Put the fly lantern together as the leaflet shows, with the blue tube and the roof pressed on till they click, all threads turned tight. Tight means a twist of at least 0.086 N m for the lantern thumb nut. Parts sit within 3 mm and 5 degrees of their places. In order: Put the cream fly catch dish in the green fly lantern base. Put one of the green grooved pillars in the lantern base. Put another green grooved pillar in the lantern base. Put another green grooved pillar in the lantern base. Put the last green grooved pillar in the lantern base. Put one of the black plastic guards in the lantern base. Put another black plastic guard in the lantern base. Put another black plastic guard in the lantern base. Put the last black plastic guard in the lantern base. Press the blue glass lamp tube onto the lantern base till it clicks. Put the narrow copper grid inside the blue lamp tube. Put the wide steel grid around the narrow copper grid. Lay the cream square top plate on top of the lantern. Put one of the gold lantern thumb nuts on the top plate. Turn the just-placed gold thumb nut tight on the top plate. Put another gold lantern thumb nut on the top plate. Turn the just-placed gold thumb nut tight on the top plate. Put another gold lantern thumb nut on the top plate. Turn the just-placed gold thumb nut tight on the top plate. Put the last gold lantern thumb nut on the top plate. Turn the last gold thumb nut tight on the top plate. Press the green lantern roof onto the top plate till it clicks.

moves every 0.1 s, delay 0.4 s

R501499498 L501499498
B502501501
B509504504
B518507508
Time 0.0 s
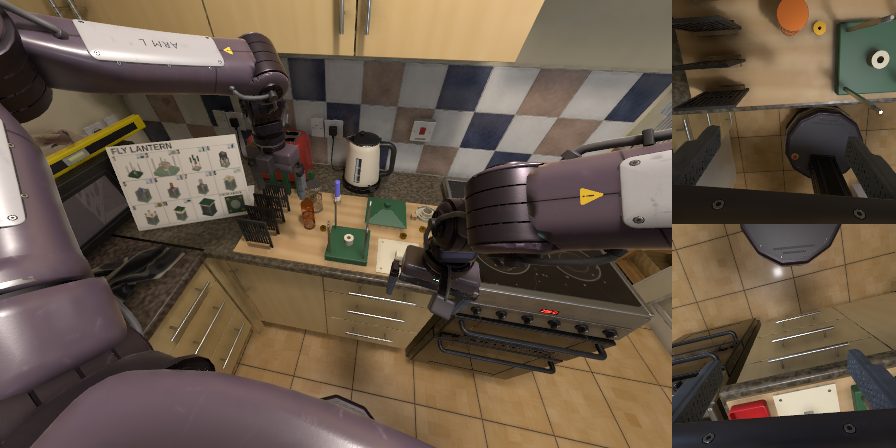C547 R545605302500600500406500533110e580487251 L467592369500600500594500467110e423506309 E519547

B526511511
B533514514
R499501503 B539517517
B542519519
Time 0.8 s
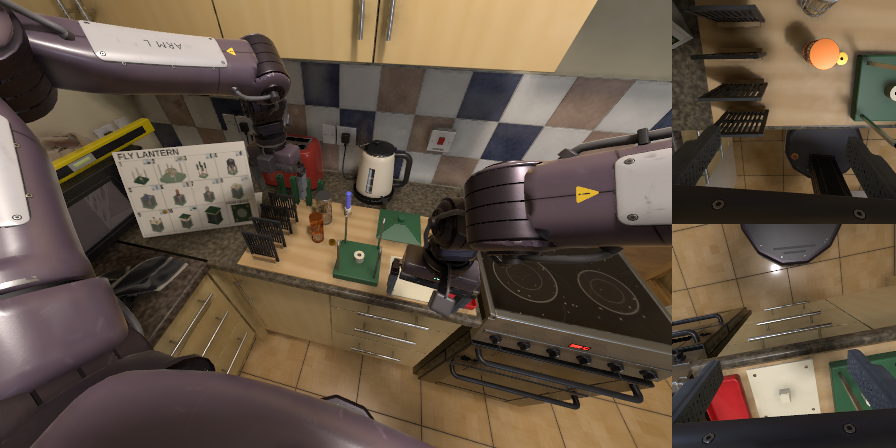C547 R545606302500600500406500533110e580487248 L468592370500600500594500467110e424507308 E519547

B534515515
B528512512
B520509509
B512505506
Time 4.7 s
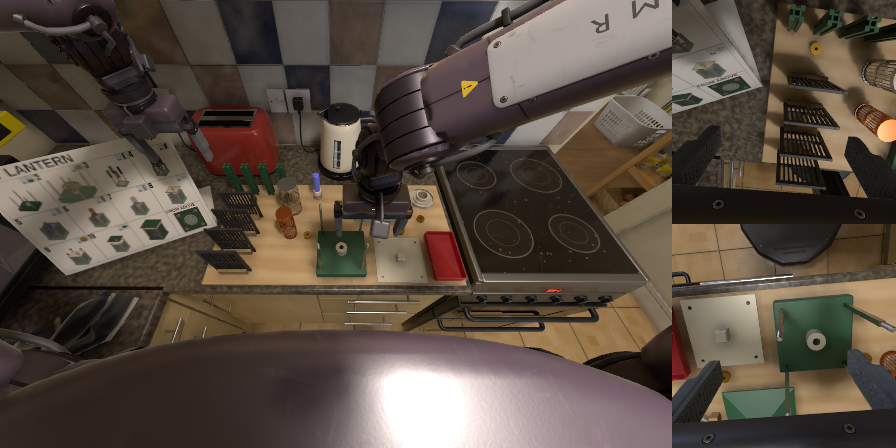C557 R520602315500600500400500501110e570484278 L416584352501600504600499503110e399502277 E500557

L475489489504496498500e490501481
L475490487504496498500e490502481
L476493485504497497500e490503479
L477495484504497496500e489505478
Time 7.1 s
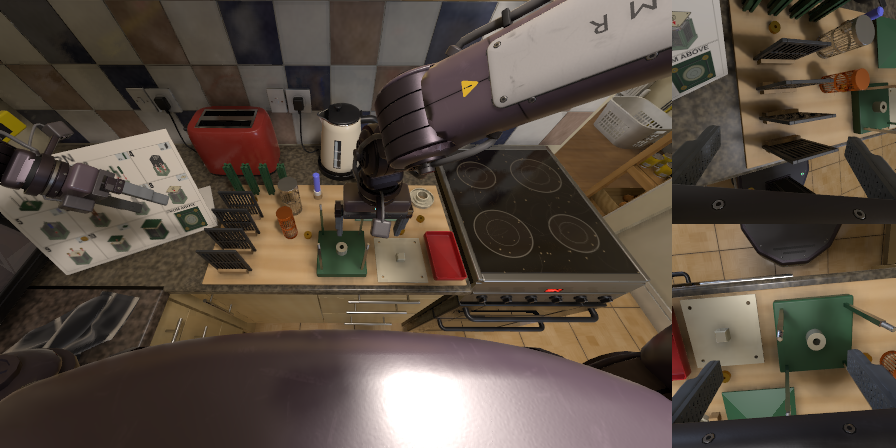C557 R520603315500600500400500501110e570484279 L405597329551583523586453479110e373538236 E500557

L537500498505518501500e501511523
Re498499502 L535498497506518503500e503503523
Re498500500 L532497496506518504500e503498524
L531496495506520505500e504496526
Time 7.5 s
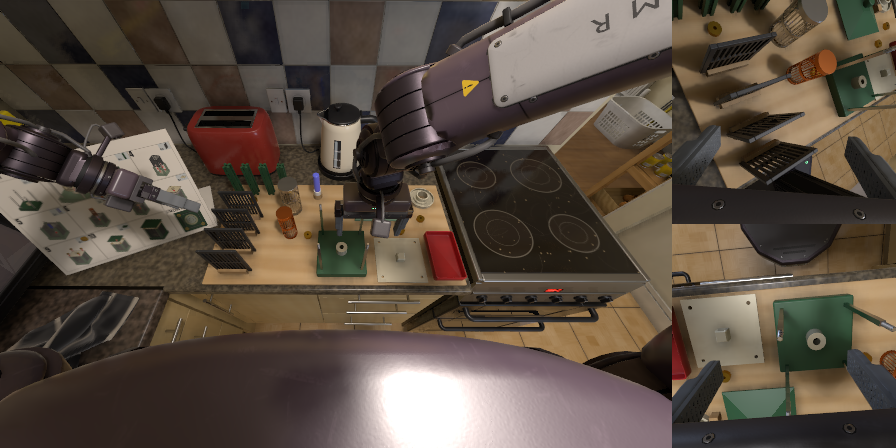C557 R520602315500600500400500501110e570484278 L422599330558580515576454454110e372545244 E500557

L527496494506519506500e505494524
L522497494505517506500e505490521
L517497494505517507500e506488521
L513496493505516508500e505487518
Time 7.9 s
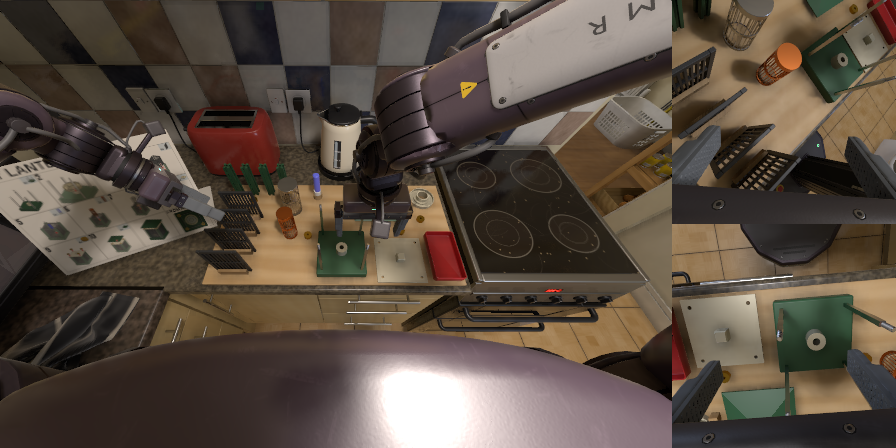C557 R520603315500600500400500501110e570484278 L437599329557582505561462431110e373548253 E500557

L510497493505515508500e507484516
L507497494505514509500e507483515
L504496494505513509500e507481512
L501496494504512509500e507480510
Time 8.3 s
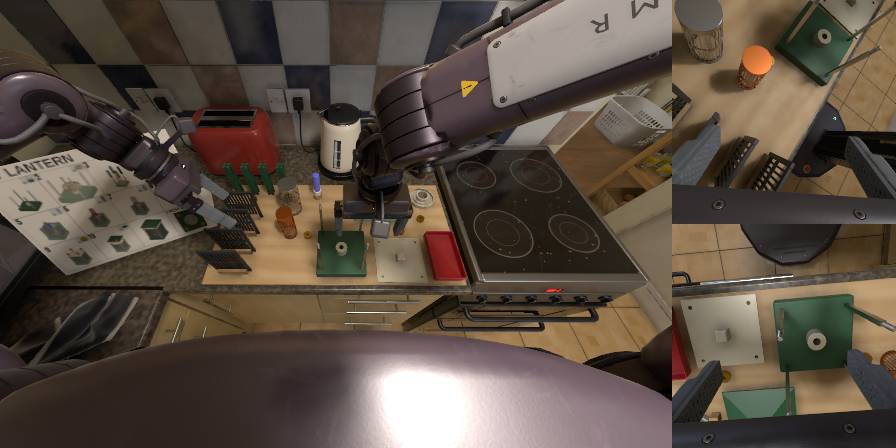C557 R520602315500600500400500501110e570484278 L445598326549587498543473414110e375544262 E500557

L498496495504511509500e508481509
L496496496503510509500e507481507
L494496496503509509500e508481506
L493496496503508509500e507482504
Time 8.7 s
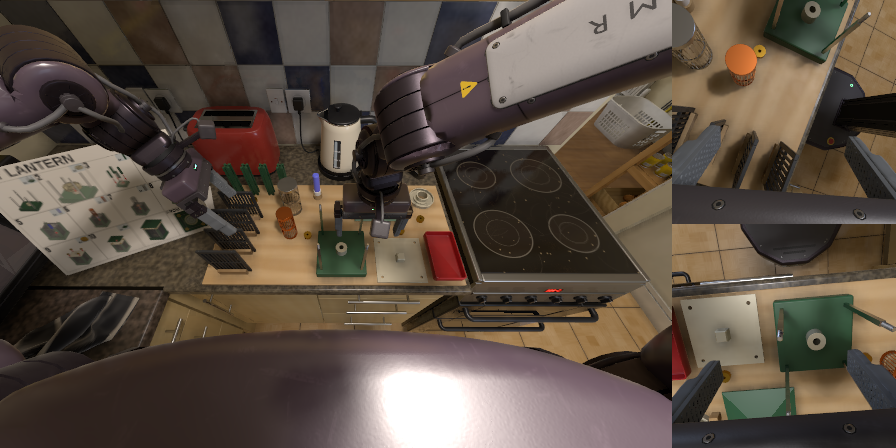C557 R520603315500600500400500501110e570484278 L447597324536593495527485405110e378536267 E500557

L492496496503507509500e507483503
L491495497502506508500e507484502
L491495497502505507500e506485500
L492495497502504507500e506486500
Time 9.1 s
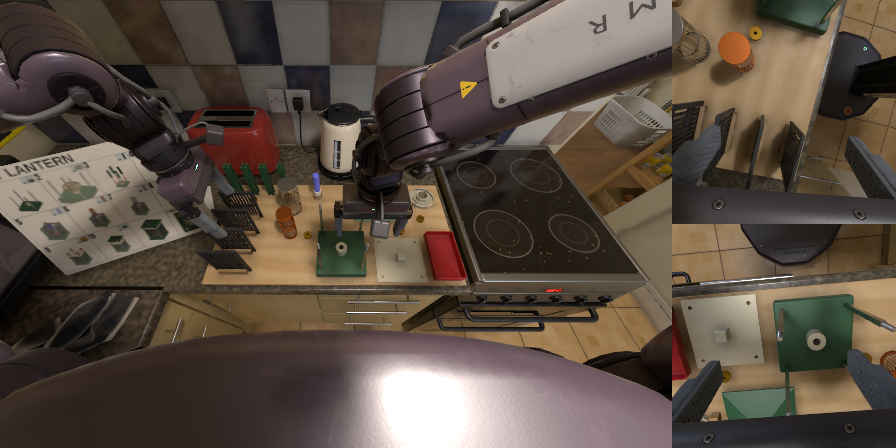C557 R520603315500600500400500501110e569484278 L445595323522597496514493401110e380528270 E500557

L493495497502504506500e505488500
L493496498501503505500e505490501
L493496498501502505500e504491500
L495496498501502504500e504492500
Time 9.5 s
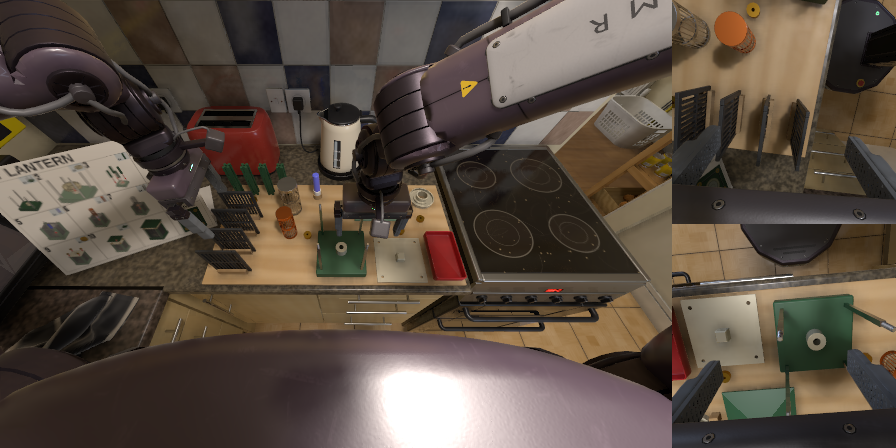C557 R520602315500600500400500501110e569484278 L440593322510599498505497400110e383521270 E500557

L497497498501502503500e503493500
L498498498
L499499498500501501500
L500499499
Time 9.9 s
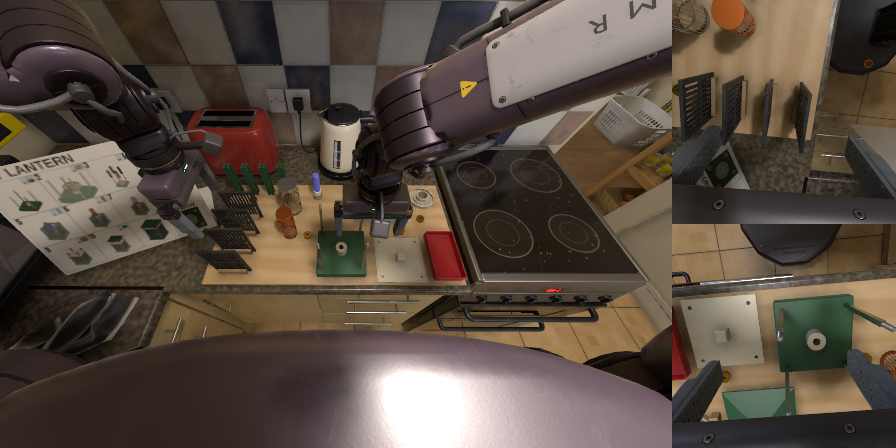C557 R520603315500600500400500501110e569484278 L437592322502600500501500400110e384517269 E500557

hold
hold
hold
hold
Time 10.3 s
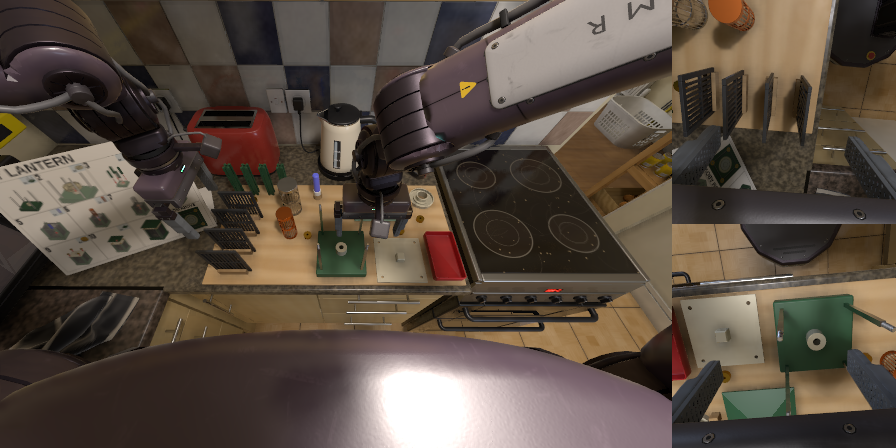C557 R520603315500600500400500501110e569484278 L435592321500600500499500400110e385515268 E500557

hold
L502498497
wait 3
R505499504500504500460e508506507
R511499509500509500460e515511511
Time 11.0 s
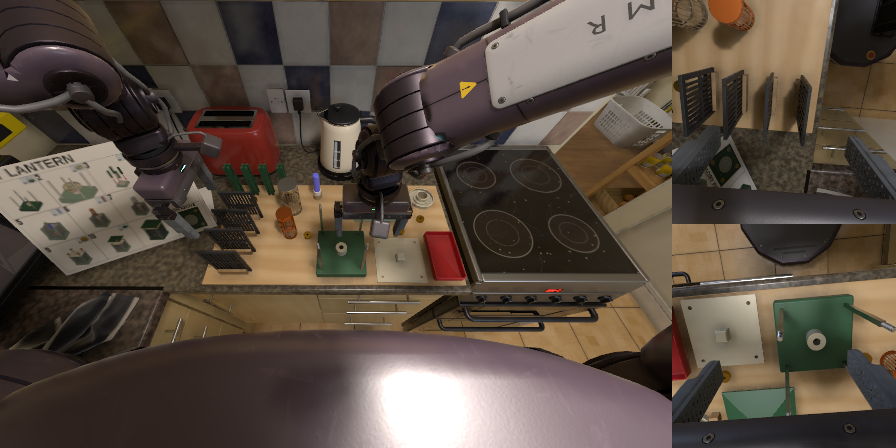C557 R520603315500600500400500501110e569484278 L435592321500600500499500400110e385515268 E500557

R519500518500516500460e519512511
R526500526500523500500e522516513
R532503533500529500460e526521517
R535508537501533500460e529529521
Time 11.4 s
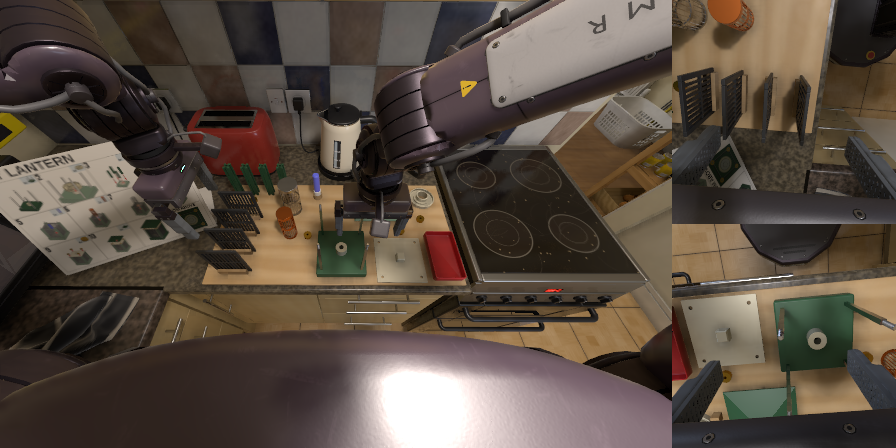C557 R521602316500600500400500503110e571485279 L436591321500600500499500400110e385515268 E500557

R536514537501534500469e529536523
R535520536500534500500e526541523
R533524534500534500500e523544522
R532526533501534500500e519545519
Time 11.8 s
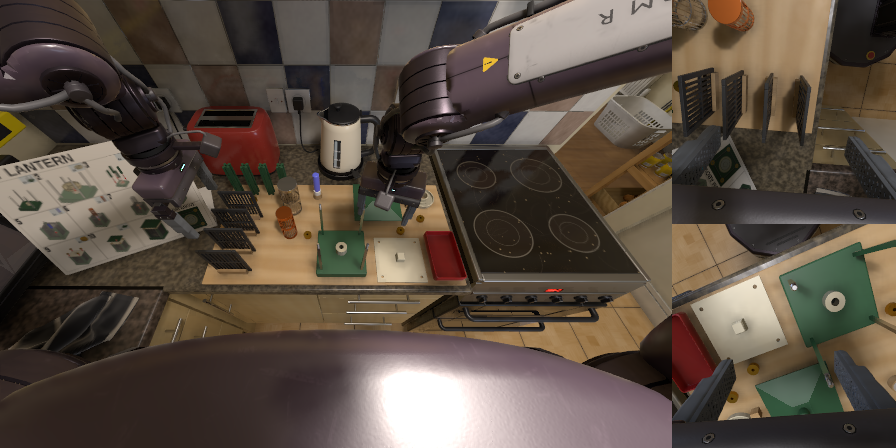C557 R531603327500600499407500536080e581492285 L436591321500600500499500400110e385515268 E500557

R532526533501534499500e512540516
R533526533500534499500e503533515
R532526534501534500500e500533514
R531526533501534500500e497532513
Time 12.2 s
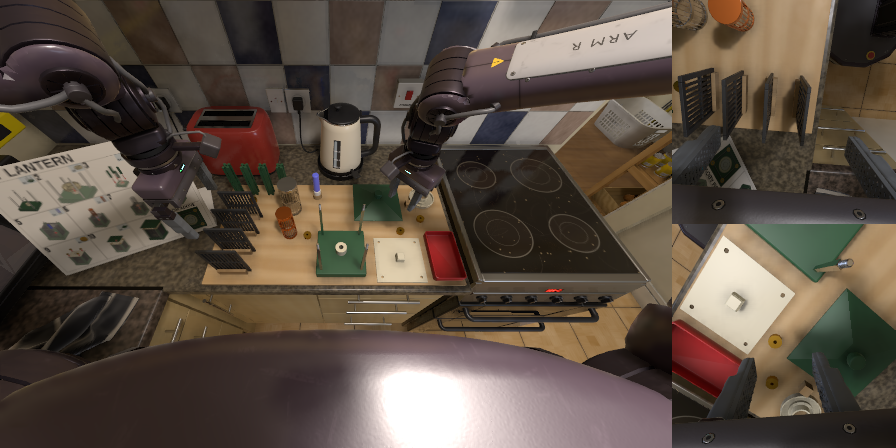C557 R546611343499600499438500578049e594509294 L435591321500600500499500400110e385515268 E500557

R531527533501534500500
R529526533501533500500
R526525529501530500500
R520522523501525500500
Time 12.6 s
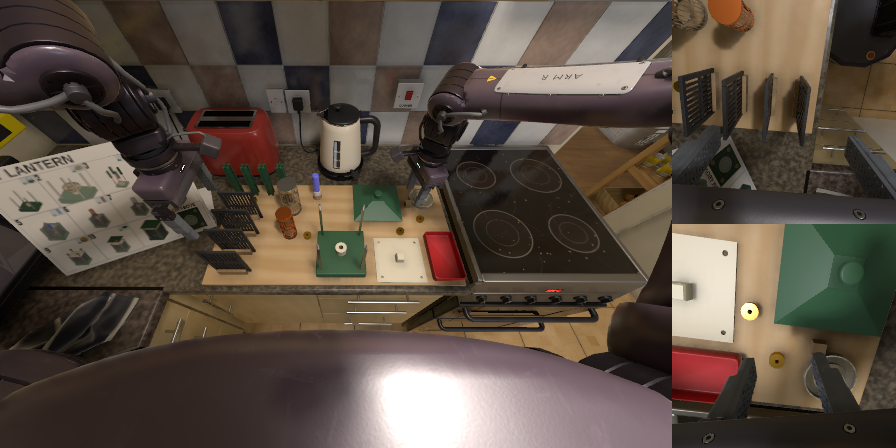C557 R560624359500600499486501599049e598525300 L435591321500600500499500400110e384515268 E500557

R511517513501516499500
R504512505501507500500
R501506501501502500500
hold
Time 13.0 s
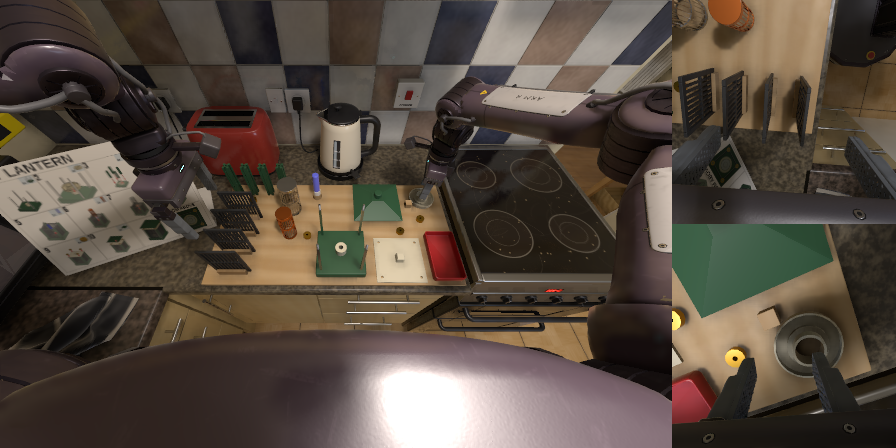C557 R574636372500600499536501593049e593537305 L435591321500600500499500400110e384515267 E500557

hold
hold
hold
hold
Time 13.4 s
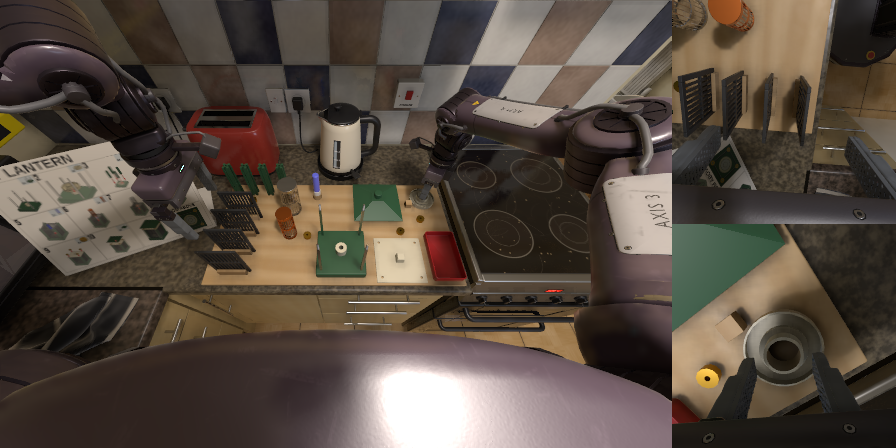C557 R577642376500600500551500586049e590543307 L435591321500600500499500400110e384515267 E500557

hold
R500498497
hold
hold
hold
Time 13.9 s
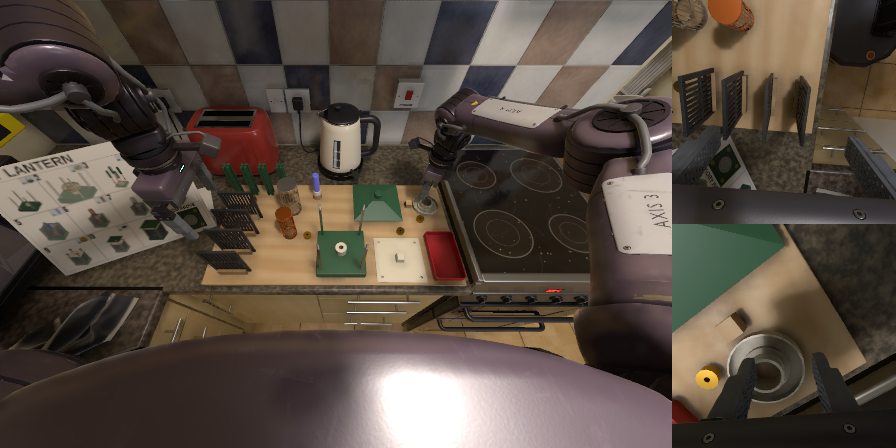C557 R577642377500600500550500586049e589543308 L435591321500600500499500400110e384515267 E500557

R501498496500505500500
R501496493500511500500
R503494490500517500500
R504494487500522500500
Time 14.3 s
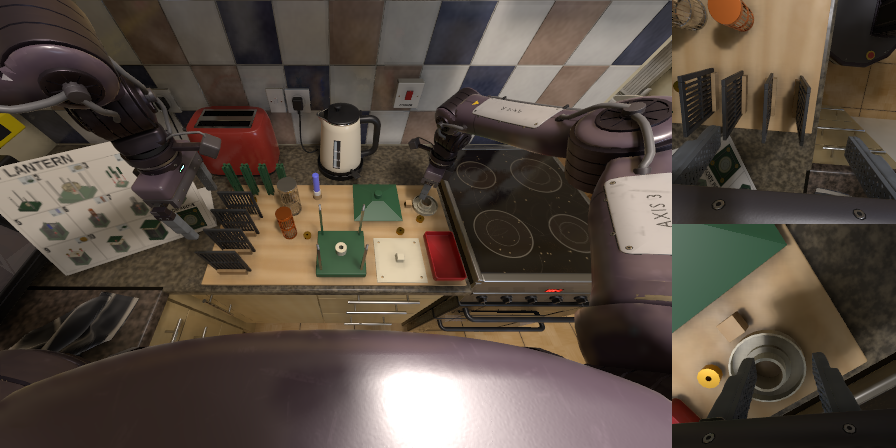C557 R577642376500600500550500586049e590543307 L435591321500600500499500400110e384515267 E500557

R504496486500524500500
R504499487500524500500
R502504491500518500500
R501507495500510500500
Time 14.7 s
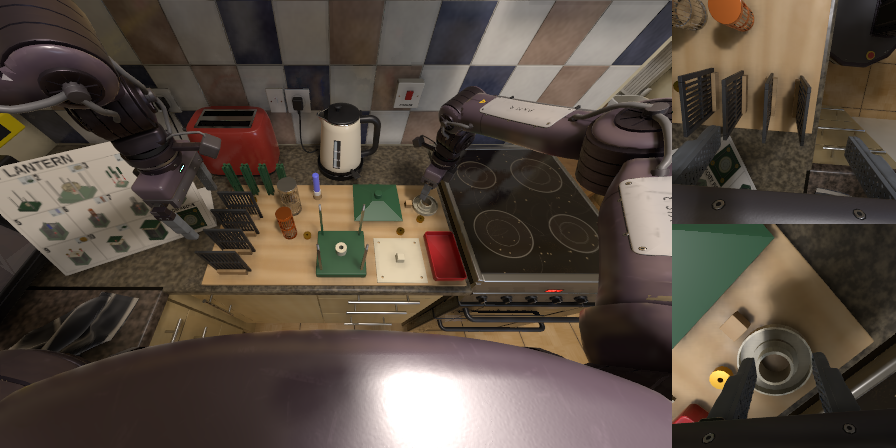C557 R578640373500600500566500575049e593542306 L435591321500600500499500400110e384515267 E500557

R500505498
R500501499
hold
hold
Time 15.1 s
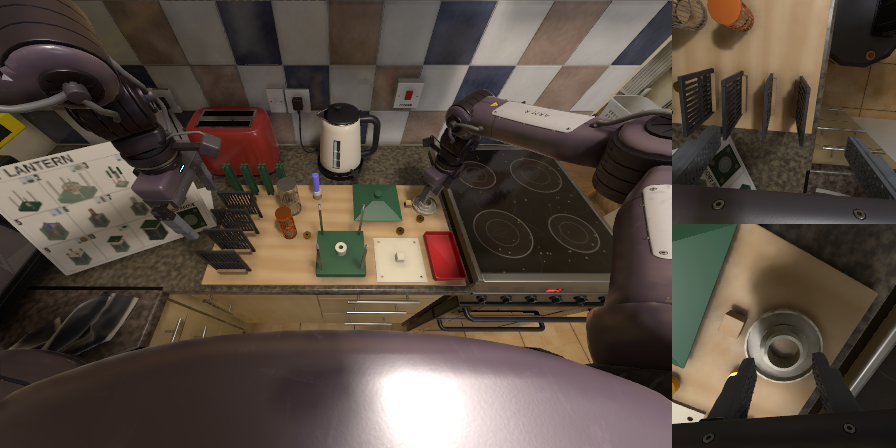C557 R579641370500600500586500551049e598543303 L435591321500600500499500400110e384515268 E500557

R500503499
R500508499
R499512499
R499514499
R500512498
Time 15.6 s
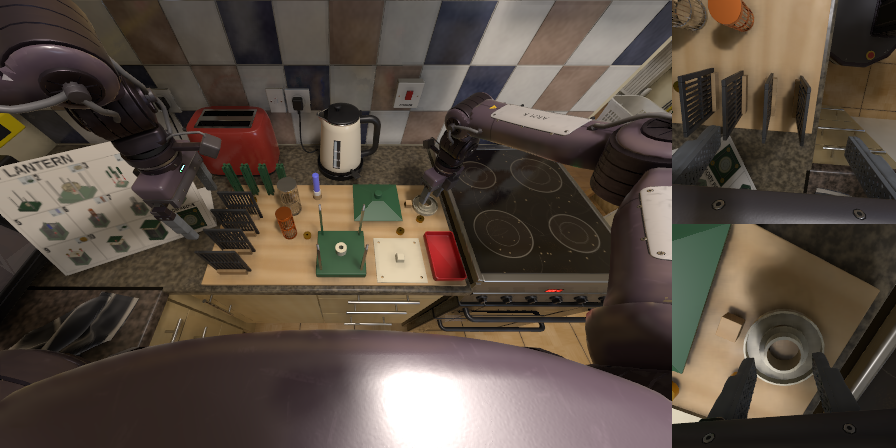C557 R579642369500600500587500550049e599544303 L435591321500600500499500400110e384515267 E500557

R500507498
R500503498
hold
hold
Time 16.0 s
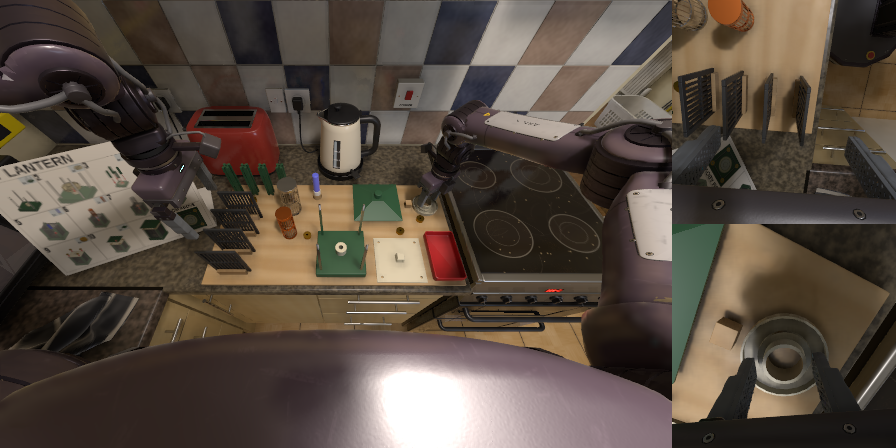C557 R579647370500600500587500550049e597547304 L435591321500600500499500400110e384515267 E500557

R501499499500500500486
hold
R500499498
hold
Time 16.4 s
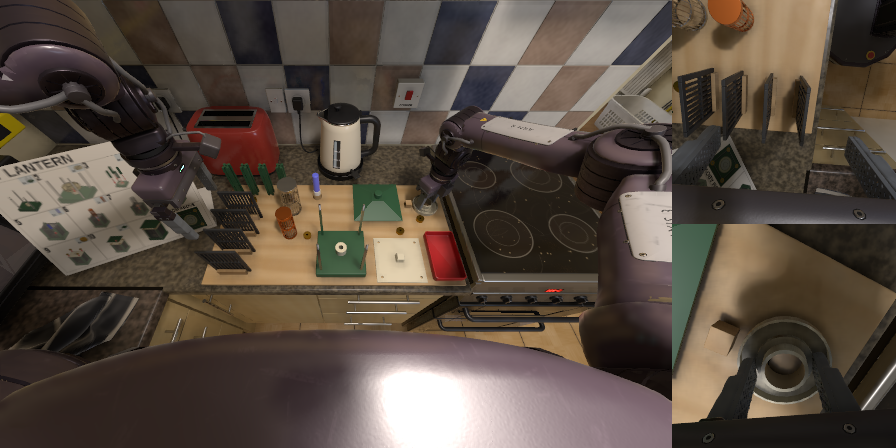C557 R579649370500600500587500550049e597548304 L435591321500600500499500400110e384515267 E500557

hold
hold
hold
R500499499501500500494
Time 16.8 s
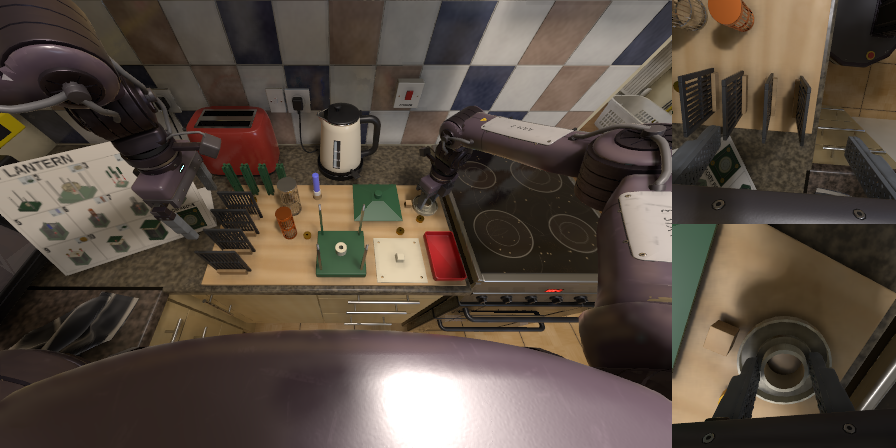C557 R579649370500600500587500550039e597548304 L435591321500600500499500400110e384515267 E500557

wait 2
R500494498
R500487498500502500500
R500476498500507500500
R499466498500513500500
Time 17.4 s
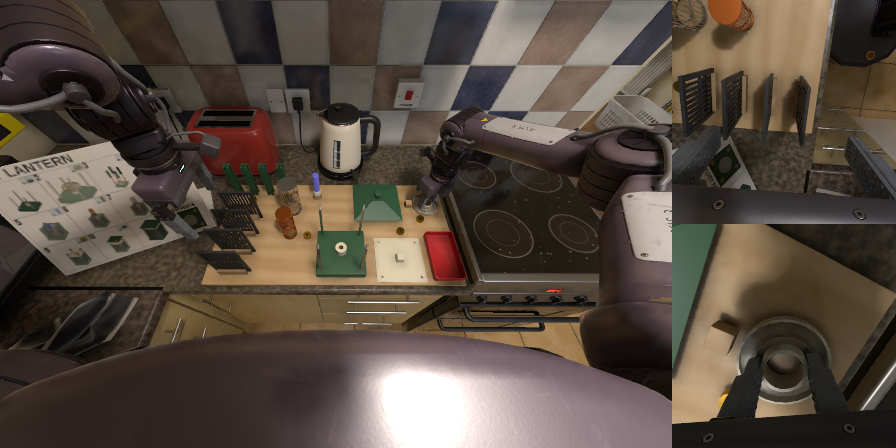C557 R579649370500600500587500550039e597548304 L435591321500600500499500400110e384515267 E500557

R496457495499518500500
R490452492499522501500e502476496
R482454487500523500500e501471495
R475459482500523500500e498469495
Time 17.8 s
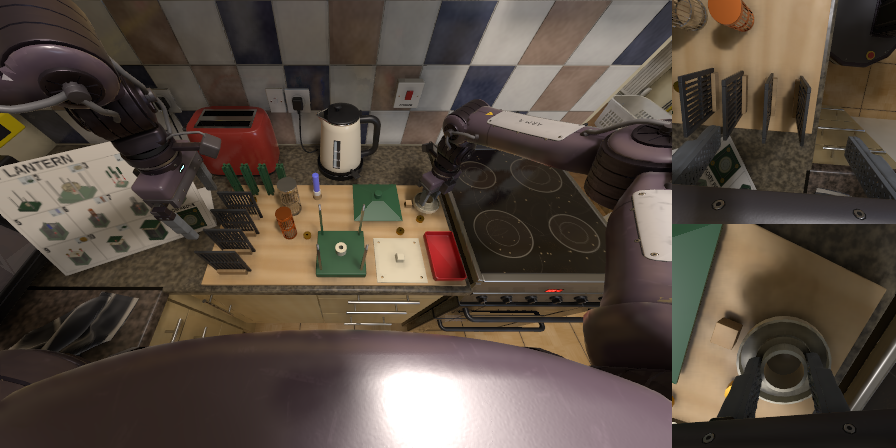C557 R579644369500600501589500546039e599545303 L435591321500600500499500400110e384515267 E500557

R468467478500524500500e494469496
R463473475499524500500e492474497
R461479474499524500500e490479499
R460483473499524500500e489482500
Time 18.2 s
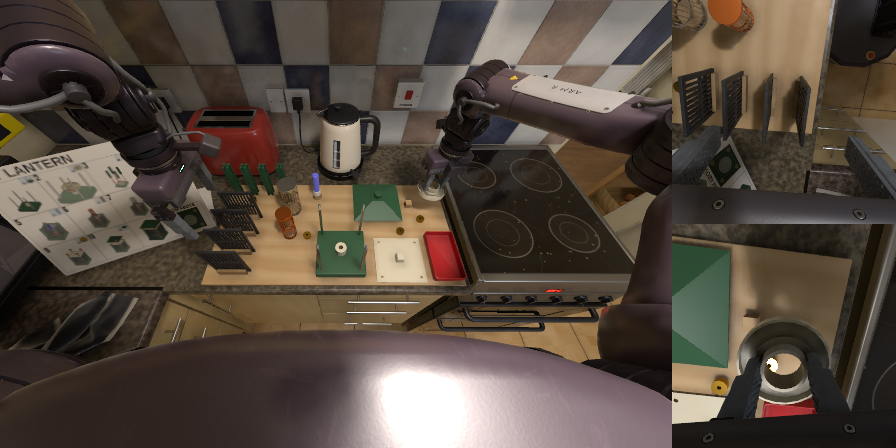C557 R574624367500600501599500516039e602535300 L435591321500600500499500400110e384515267 E500557

R459485472500524501500e488484501
R459484472500524501500e485484502
R459484472500524501500e482484503
R459484473500524500500e479482502
